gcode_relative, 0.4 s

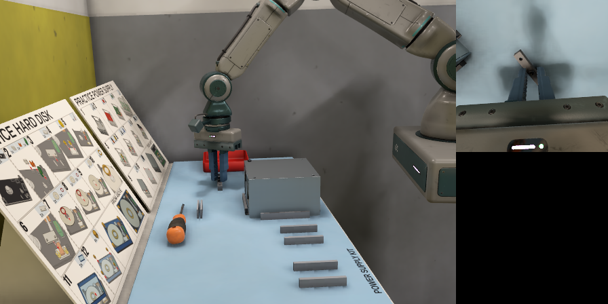R 613 14 39, 0 0 -100, 94 -34 0, 15. Base. Camera 422 1097 369, 15 -96 -24, -99 -14 -3

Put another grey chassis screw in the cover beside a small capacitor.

G91 G1 X-0.5 Y0.7 Z-2.1
